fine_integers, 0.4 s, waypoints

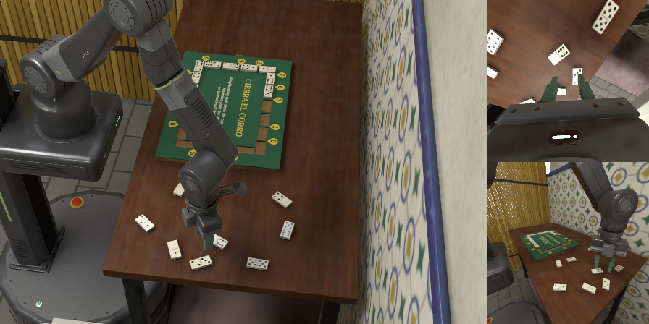R 465 -279 72, 0 0 -100, 53 -85 0, 38. Base. Camera 658 -1175 1373, -8 66 -75, 99 13 1
46544,-27900,7246,-30167,-8653,22,3808,0,0,0

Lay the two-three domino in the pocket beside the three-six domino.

46088,-31021,3241,-30481,-7508,19,3808,-3,4,2
